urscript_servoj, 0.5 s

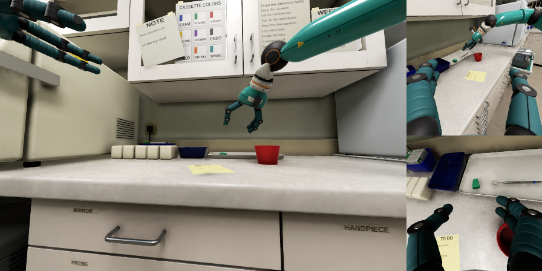R joints 138 60 -96 88 -93 46 -35, 703 -63 139, 65 33 -68, 26 -94 -21, 79, tips 0 -49 145, 12 48 146, -12 48 147. L joints 33 61 54 138 -71 70 -95, 384 244 234, 62 -77 -14, -79 -60 -13, 126, tips 0 75 145, 12 -74 147, -12 -74 147. Torso joints 377. Camera 182 10 64, 99 12 7, 12 -99 0
servoj([2.4044, 1.0439, -1.6811, 1.5311, -1.6147, 0.8054, -0.6090]) # right
rq_move(94) # right
set_thumb([0.000, -0.049, 0.145]) # right
set_index([0.012, 0.048, 0.146]) # right
set_middle([-0.012, 0.048, 0.147]) # right
servoj([0.5715, 1.0604, 0.9461, 2.4110, -1.2337, 1.2146, -1.6542]) # left
rq_move(0) # left
set_thumb([0.000, 0.075, 0.145]) # left
set_index([0.012, -0.074, 0.147]) # left
set_middle([-0.012, -0.074, 0.147]) # left
set_torso([0.377])

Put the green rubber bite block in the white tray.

halt
